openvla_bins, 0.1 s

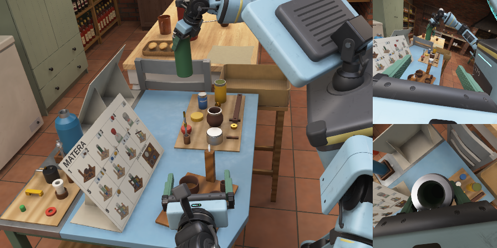R -22 -318 1398, -32 55 77, 61 -50 62, 67. L 27 117 753, 5 -51 86, 99 -8 -11, 110. Base. Camera 909, -8 -82 -57

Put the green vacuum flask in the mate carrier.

122 138 113 127 119 122 130 128 128 128 128 128 128 255 128 128 128
